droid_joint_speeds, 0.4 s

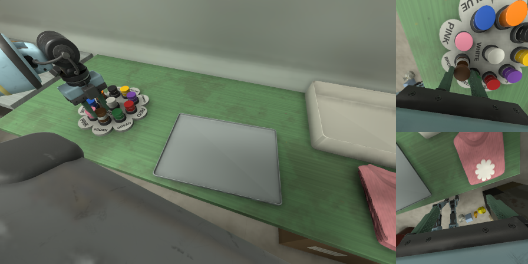R joints 146 65 -98 121 -69 100 -123, 394 -303 1083, 0 0 -100, 0 -100 0, 110. L joints 104 88 -80 107 -91 88 -82, 400 517 924, 0 0 -100, 98 -18 0, 36. Torso joints 416. Base. Head 25 52. Camera 178 32 1316, 56 26 -78, 42 -91 0

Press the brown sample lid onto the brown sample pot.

[0.00, 0.00, 0.00, 0.00, 0.00, 0.00, 0.00, 0.00, -0.02, 0.00, 0.00, -0.06, 0.00, -0.01, -0.02, 0.73, 0.000, 0.000, 0.000, 0.000, 0.00, 0.00]
